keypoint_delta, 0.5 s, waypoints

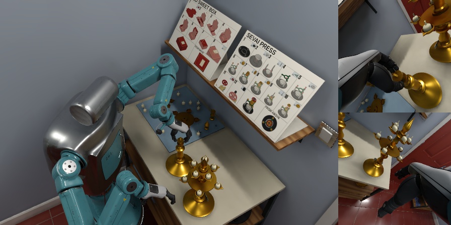R -55 1099 572, 0 100 0, 99 0 12, 96, tips 15 -12 123, 21 106 124, 4 106 125. L 50 1120 921, 0 100 0, -100 0 -3, 34, tips 15 -22 124, 23 -71 125, 6 -72 125. Base. Camera 1347, 0 71 71, 100 1 0

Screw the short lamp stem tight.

R500500500 L500500500520501506481501495t500496500i500504500m500504500 B500500500
